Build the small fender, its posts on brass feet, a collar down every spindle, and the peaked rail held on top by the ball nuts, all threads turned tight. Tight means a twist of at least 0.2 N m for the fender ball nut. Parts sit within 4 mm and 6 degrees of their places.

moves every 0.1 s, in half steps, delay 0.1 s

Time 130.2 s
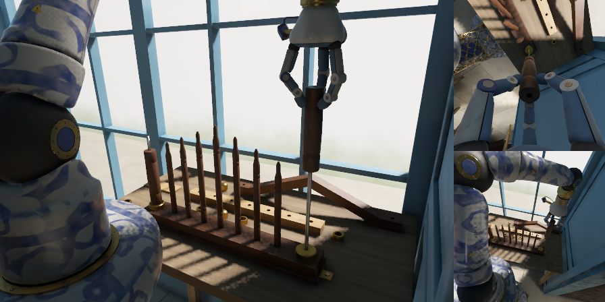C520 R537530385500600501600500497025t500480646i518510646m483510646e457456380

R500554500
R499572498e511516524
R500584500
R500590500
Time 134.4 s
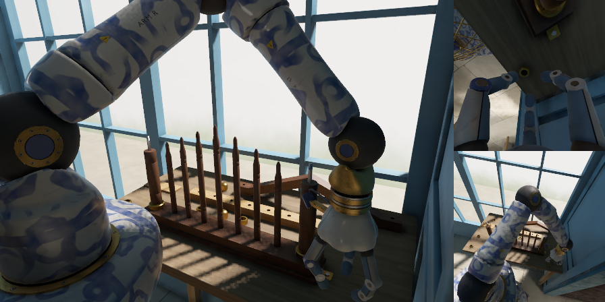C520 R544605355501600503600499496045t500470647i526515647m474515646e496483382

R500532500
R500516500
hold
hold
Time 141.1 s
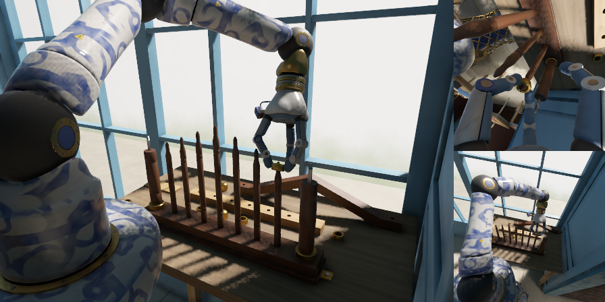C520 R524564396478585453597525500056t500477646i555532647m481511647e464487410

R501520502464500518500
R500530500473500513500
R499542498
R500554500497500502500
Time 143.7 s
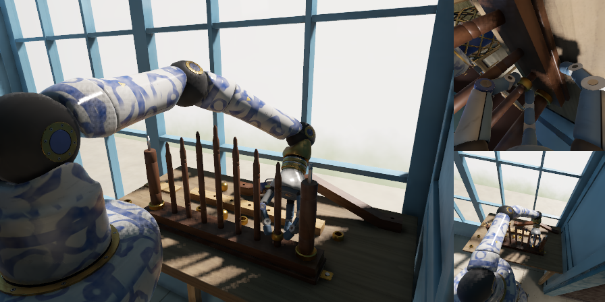C520 R524606396468568434593537492059t500472648i555532647m482511647e477523415

Rt500501500m499500500
Rt500504499
Rm499501500
Rt500502499
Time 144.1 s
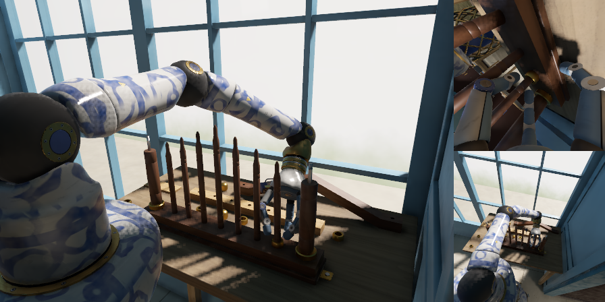C520 R524606396468568434593537492058t500474647i555532647m481511647e477523415

hold
hold
hold
R503490508
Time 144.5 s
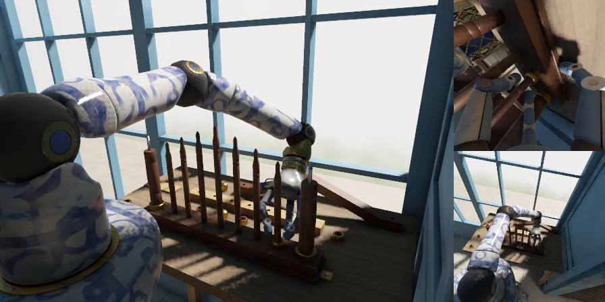C520 R524606396468568434593537492058t500475647i555532647m480511647e477523415

R508482516
R510480520
R515482519501502497500
R526486519504508488500
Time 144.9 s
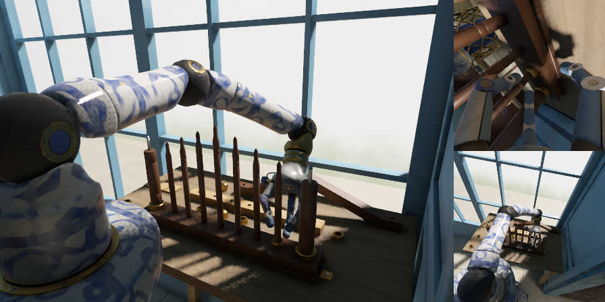C520 R527602400468568434593536492058t500475647i555532647m480511647e479523414

R541490519509518477500
R551492520513528465500
R554492520518534458500
R551490517521538458500
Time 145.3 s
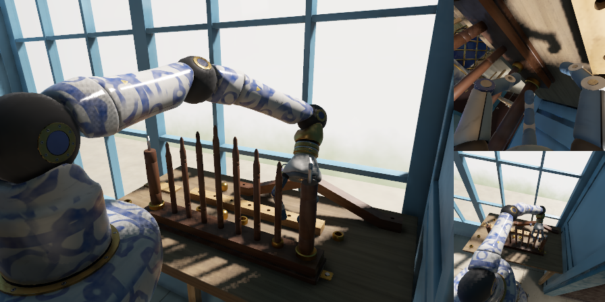C520 R537600404474580446596515476058t500475647i555532647m480511647e482519411

R549490516523542459500
R548492512523544461500e498470497
R547496510524544463500e496474498
R548504507526544467500e501476494
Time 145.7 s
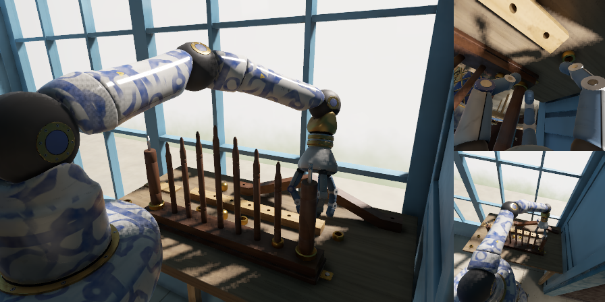C520 R548599408485593467584495446058t500475647i555532647m480511647e483513410

R548514505528546470500e508480490
R550522501529546472500e512488490
R551528498530546476500
R547532498526538481500
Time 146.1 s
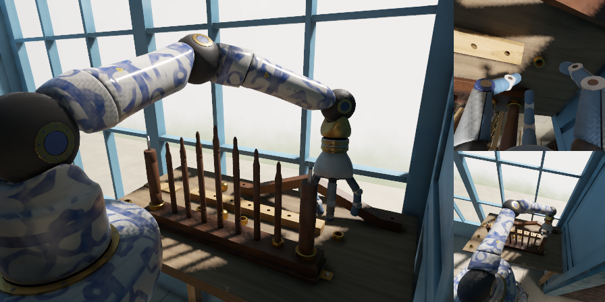C520 R559604409497600491559494419058t500475647i555532647m480511647e486510408

R541532497520528487500
R527526497512516492500
R513516499
R504510502
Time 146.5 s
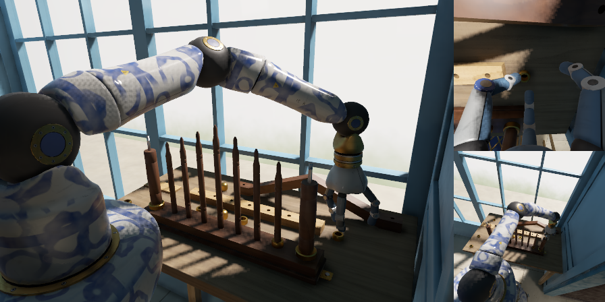C520 R566609409503600500546499411058t500475647i555532647m480511647e490512405

R500508500
hold
hold
hold
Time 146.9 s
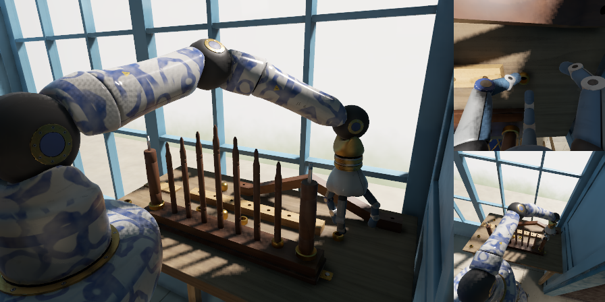C520 R566610409503600500547499412058t500475647i555532647m480511647e490513405

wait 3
R500508500t500494500i496498500m493504500
R500518500i491495500
R500526500i490494500
R500526500i490494500
R498520501i490494500
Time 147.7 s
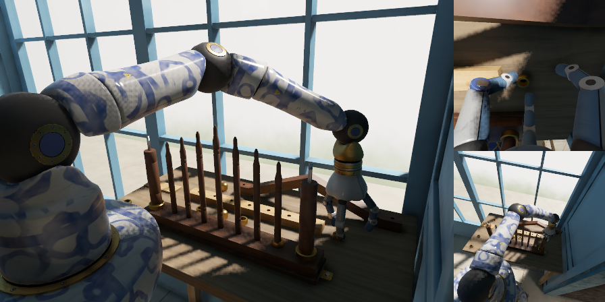C520 R566614409503600500547499412060t500469647i546527647m474515647e491516405

R498512501i490494500
R500506500i490494500
Ri489494500
Rt500503499i498499499m503499499
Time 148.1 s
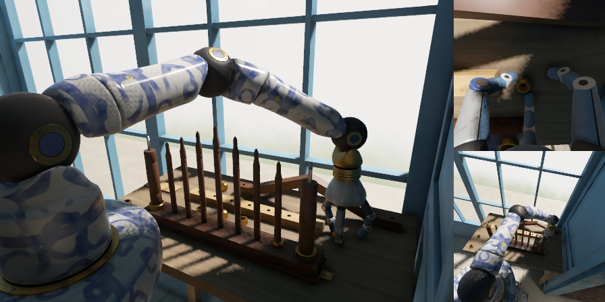C520 R566617409503600500547499412051t500469647i534520647m474515647e491517405

Rt500509497i491495497m511494496
Rt500499500i496498500m499500500
Rt500497501i496498501
Rm494503502
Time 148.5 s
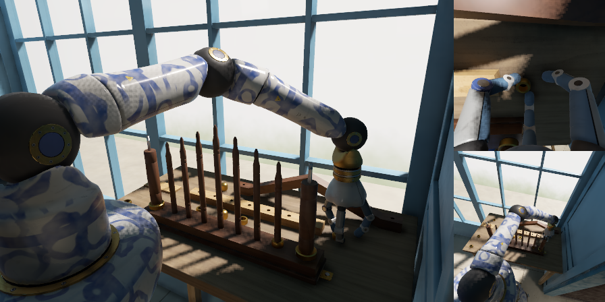C520 R566617409503600500547499412041t500472646i527516646m478513645e491517405

hold
Rt500507500i511506500m508496500
Ri519511502m508496500
Ri519511502
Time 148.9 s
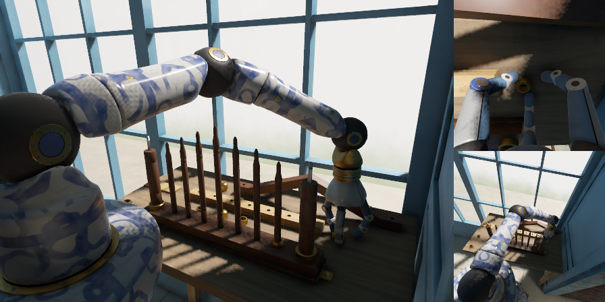C520 R566617409503600500547499412044t500474647i532519647m477513647e491517405

Ri518510499
Rt500502500i513507498m503498500
Rt500503500m504497499
Rt500504499m505496499
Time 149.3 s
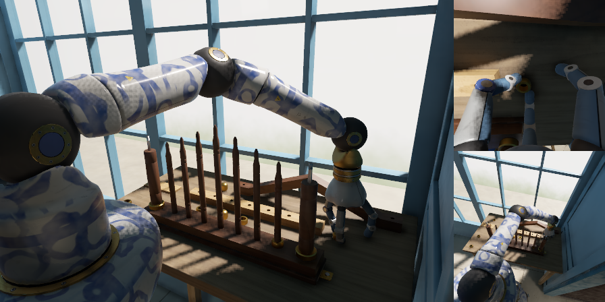C520 R566617409503600500547499412055t500476647i552530647m481512647e491517405

Rm505495498
Rt500504498m505494498
Rm504493497
hold
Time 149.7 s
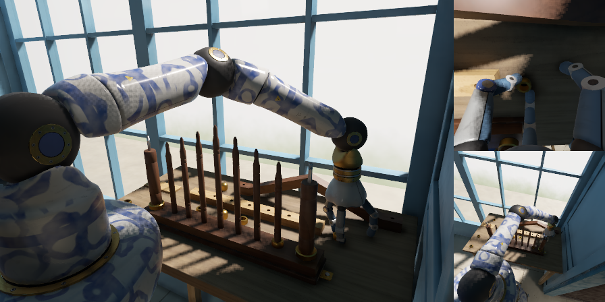C520 R566617409503600500547499412055t500477647i555532647m483511647e491517405

hold
R500476500
R497450499500498500500
R490424495500490500500e480450506
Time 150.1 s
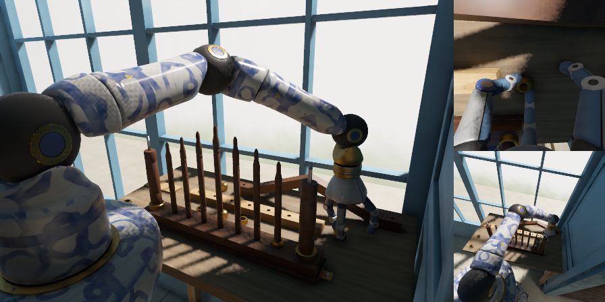C520 R566612409503600500547499412056t500477647i555532647m483511647e490513405

R479408490498478501500e470434505
R464398485498460501500e460414500
R449396483499448503500e449406495
R436396486499438503500e441404490
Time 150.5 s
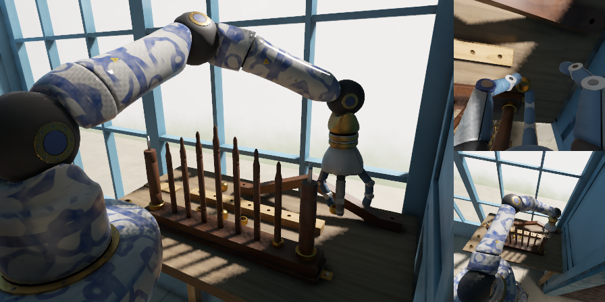C520 R558591407503600501569499428056t500477647i555532647m483511647e481496405

R431398492499432503500e436404482
R430400498498430501500e433406474
R428402499498432501500e431410466
R422404501498436501500e428416458
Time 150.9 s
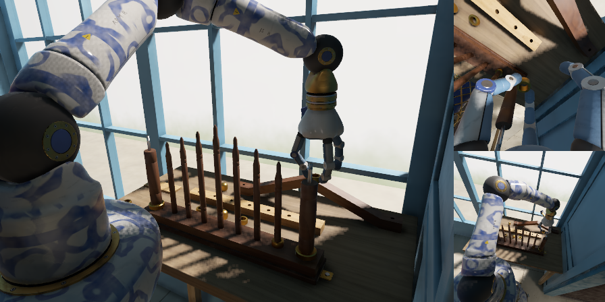C520 R543569406503600503596498470056t500477647i555532647m483511647e466475400

R416410499499442503500e425420451
R410422494499456503500
R408438490498470501500
R418458487498484501500
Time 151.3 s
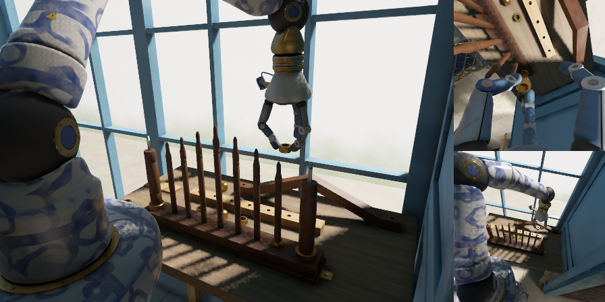C520 R525552405502600504600498504056t500477647i555532647m483511647e449458387

R434476486
R457490489
R475498495
R489502498
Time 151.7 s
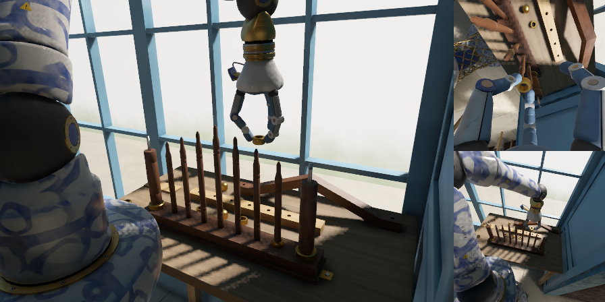C520 R514549402502600504600498506056t500477647i555532647m483511647e442453379

R497502499
R500502500498500501500
hold
hold
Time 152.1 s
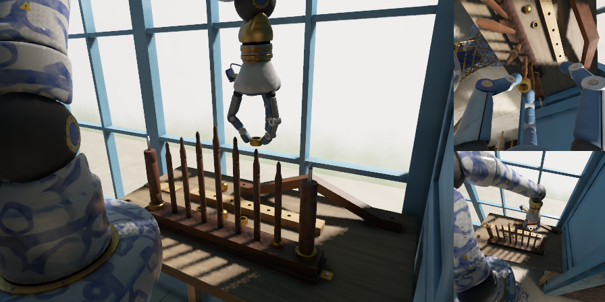C520 R514550402501600503600499506056t500477647i555532647m483511647e442453380

hold
hold
R500504500
R501512502498500501500
R503518501497500502500
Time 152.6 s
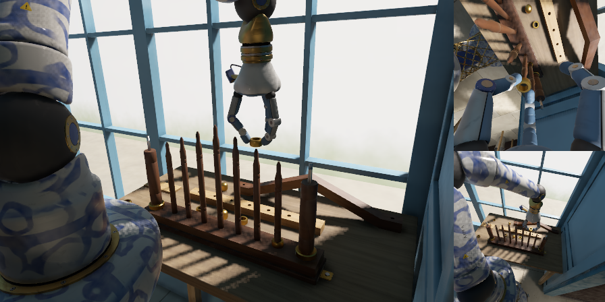C520 R514551402501600503600499506056t500477647i555532647m483511647e442454381

R503522501493500504500
R501524502482500509500
R500524504471500514500
R503520508464500518500
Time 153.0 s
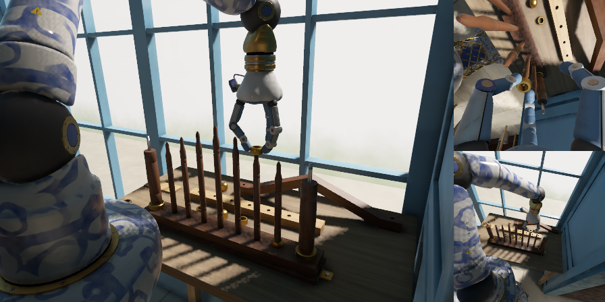C520 R514556402494599490600506506056t500477647i555532647m483511647e446460390

R503514505459500522500e533574576
R502510503456500521500
R503508505456500521500
R502508503459500522500
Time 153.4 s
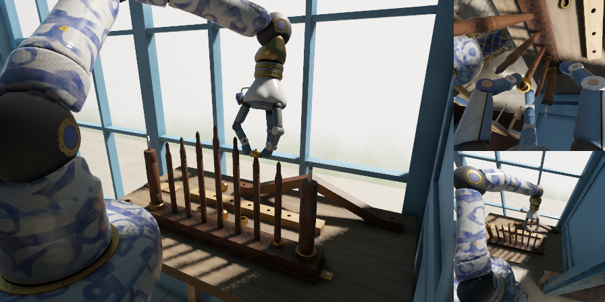C520 R514558403479589459597523501056t500477647i555532647m483511647e453476405

R502512503459500522500
R501516502463500519500
R501522502469500515500
R500532500480500510500
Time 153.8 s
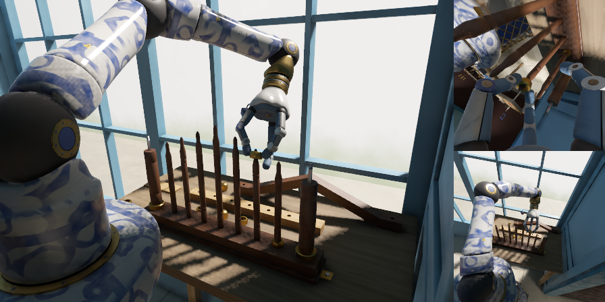C520 R514561402468571437593536493056t500476647i555532647m483511647e462492412

R500542500492500505500
R500558500
R500574500e505544516
R500588500
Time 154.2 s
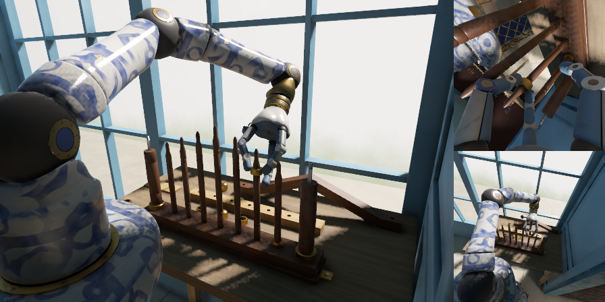C520 R514574402466567434592538492056t500476647i555532647m483511647e465501415

R501598502
R502600499
R502594499
R500578500
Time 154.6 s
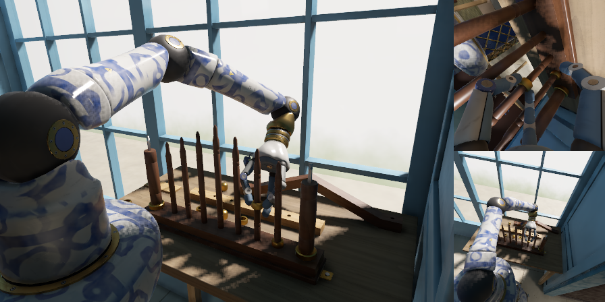C520 R514595402466567434592538491056t500476647i555532647m483511647e469513417

R500560500
R500542500
R500528500
R500512500
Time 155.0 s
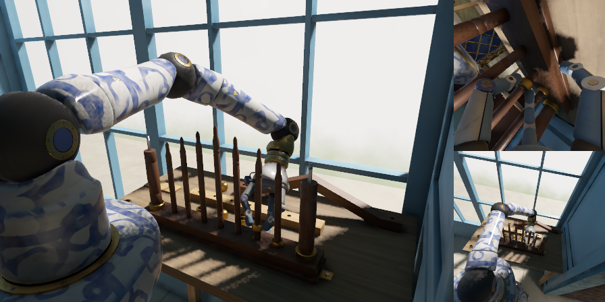C520 R514605402466568435592538491056t500476647i555532647m483511647e471520417

R500502500500500500500
hold
hold
Rt500497500m498501500
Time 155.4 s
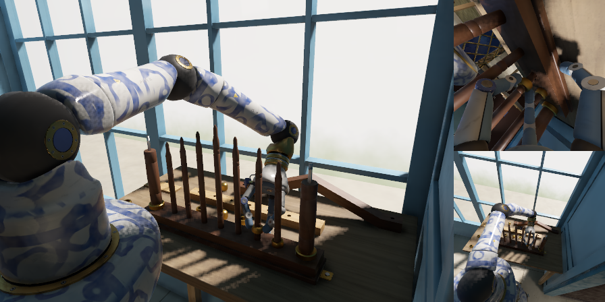C520 R514605402466568435592538491056t500476647i555532647m483511647e471520417

Rt500496500m496502500
Rt500495500m495503500
Rt500498500m497501500
Rt500502500m500499500
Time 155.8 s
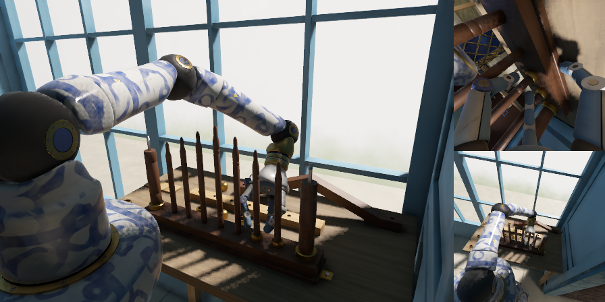C520 R514605402466568435592538491062t500472647i555532647m478513647e471520417

Rm502499500
Rt500503500m502499500
hold
hold
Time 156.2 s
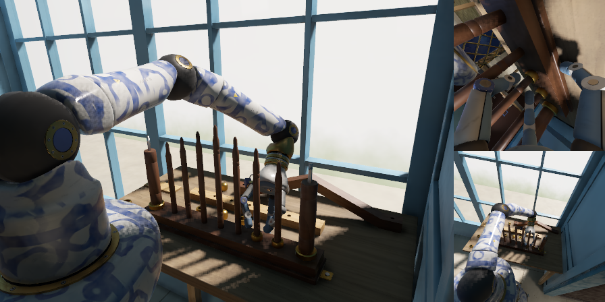C520 R514605402466568435592538491058t500475647i555532647m480512647e471520417

hold
hold
R506486513
R513472527501502497500e503500498
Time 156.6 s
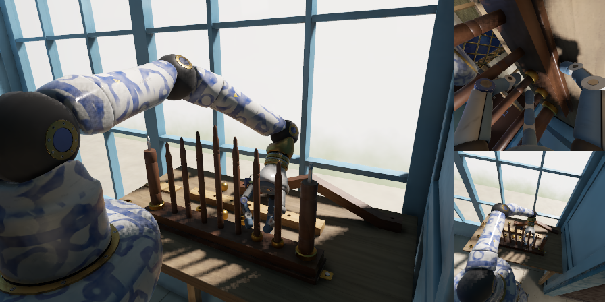C520 R514604403466567435592538491058t500475647i555532647m480512647e471520417

R515464538505512482500
R510464541508526468500
R497472540512536459500
R486486540515542453500
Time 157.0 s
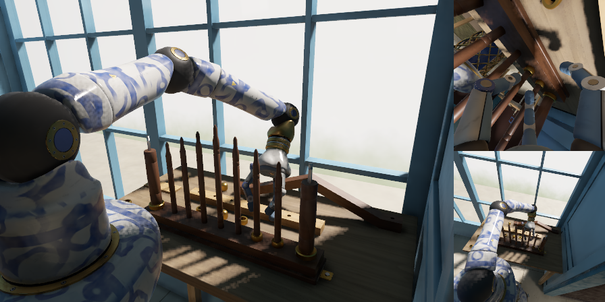C520 R516597412471577444595520477058t500475647i555532647m480512647e467513418

R480496539517546453500
R481500536519548456500
R484500534520548461500e439468506
R481502534521550463500e437474505
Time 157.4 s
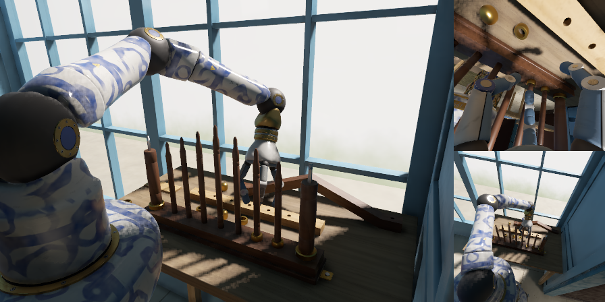C520 R513598421482591464583495445058t500475647i555532647m480512647e454505420

R480504535523552466500
R480508532525552469500
R485520524526550474500
R488534518525548477500
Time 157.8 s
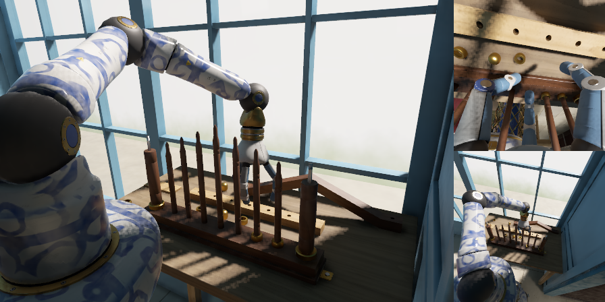C520 R509600428494599486553491416058t500475647i555532647m480512647e443500419

R492540510522540483500e472500501
R495538503518532488500e483508504
R497532499512518492500e495508503
R499524498
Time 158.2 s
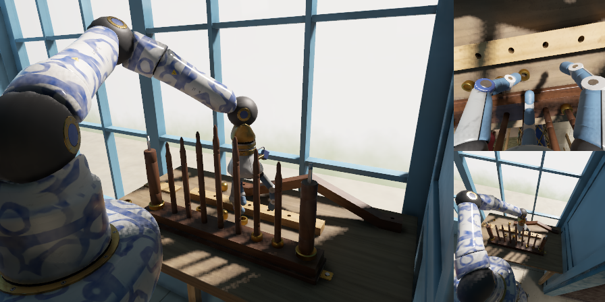C520 R508608430502600499531498405058t500475647i555532647m480512647e439501420

R500512500
R500504500500500500500
hold
hold
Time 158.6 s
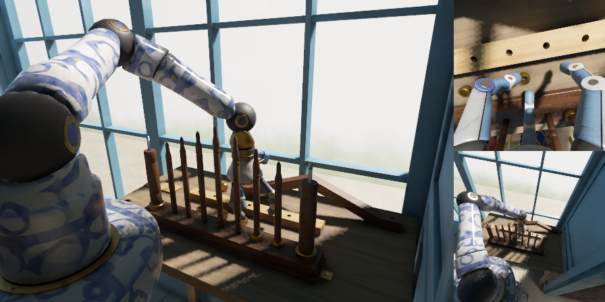C520 R508610429503600499530498405058t500475647i555532647m480512647e440501420

hold
hold
R500508500t500497500i496498500m495502500
R500518500i491495500
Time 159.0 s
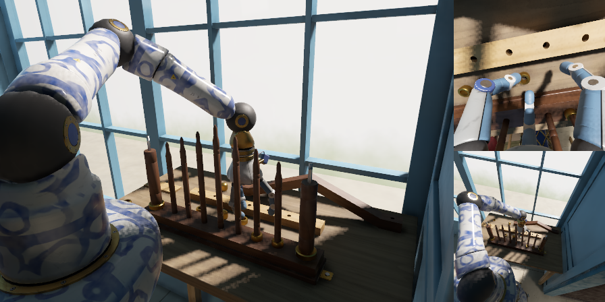C520 R508611429503600499530498405059t500475647i554531647m479512647e440502420

R500526500i490494500m496502500
R499526498i490494500
R500520500i490494500
R500512500i490494500
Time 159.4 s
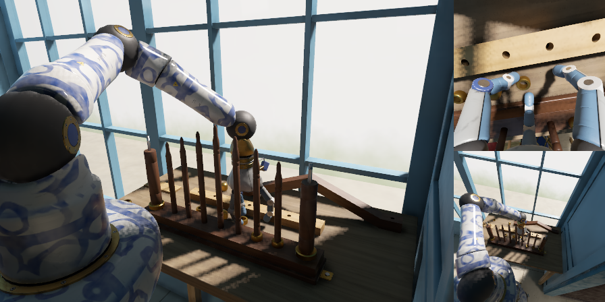C520 R508616429503600499530498405054t500472647i542524647m476514647e441505421

Ri490494500
Ri489494500
R500500500i489494500
Rt500502499i498499499m503499499
